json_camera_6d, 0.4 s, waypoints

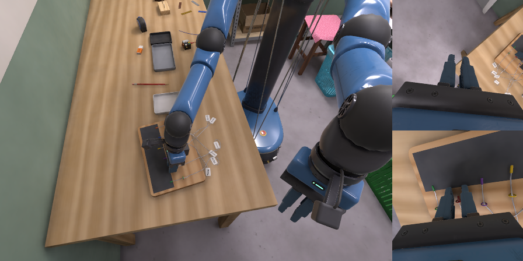R -87 129 754, -16 65 74, -30 -75 59, 18. L 178 146 391, -14 72 68, -73 -54 42, 14. Camera 739, 0 -53 -85
{"right": {"position": [-0.087, 0.129, 0.754], "rotation": [-0.938, 0.127, -0.322, -0.305, -0.745, 0.593], "gripper": 0.018}, "left": {"position": [0.178, 0.146, 0.391], "rotation": [-0.666, 0.441, -0.602, -0.732, -0.538, 0.417], "gripper": 0.014}}

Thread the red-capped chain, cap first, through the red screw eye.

{"right": {"position": [-0.087, 0.129, 0.754], "rotation": [-0.938, 0.127, -0.322, -0.304, -0.746, 0.593], "gripper": 0.000}, "left": {"position": [0.178, 0.146, 0.391], "rotation": [-0.667, 0.444, -0.599, -0.732, -0.539, 0.416], "gripper": 0.014}}
